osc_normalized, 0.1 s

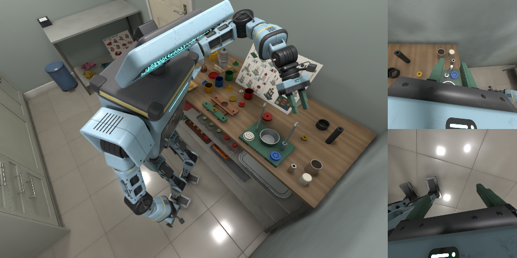R 118 -300 393, 0 0 -100, -2 -100 0, 110. L 586 147 1162, 54 -54 -64, -70 -71 1, 38. Base. Camera 431 -450 1716, -29 53 -80, 92 39 -8

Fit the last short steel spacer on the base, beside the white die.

[0.000, 0.000, 0.000, 0.000, 0.000, 0.000, -1.00, 0.034, -0.054, -0.026, 0.006, 0.013, 0.153, 0.31, 0.000, 0.000, 0.000]
